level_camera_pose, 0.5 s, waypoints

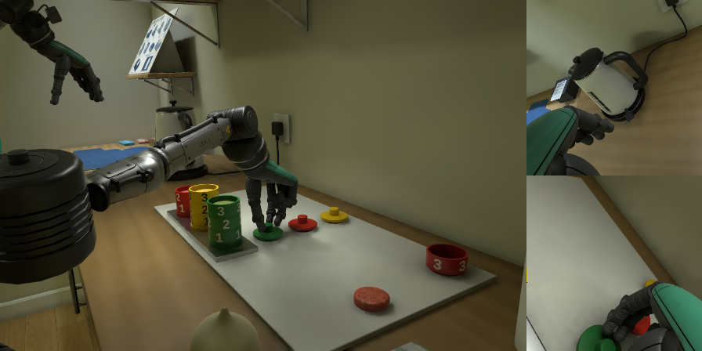R -2 265 708, 0 100 -1, 58 1 81, 24, tips 15 28 125, 24 66 126, 6 67 126, -10 40 66, -22 39 60. L -445 33 966, 0 100 0, -51 0 -86, 96, tips 15 12 123, 21 -106 124, 4 -106 125, -13 -107 122, -28 -104 102. Base. Camera 305, -1 24 97, 100 4 0
R500566427500600499558501581024t500500500i500500500m500500500r500500500l500500500 L389508491500600500449500414096t500500500i500500500m500500500r500500500l500500500 B500500500

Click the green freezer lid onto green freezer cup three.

R500568427500600499558501581000t500503499i499487499m500490500l501500500
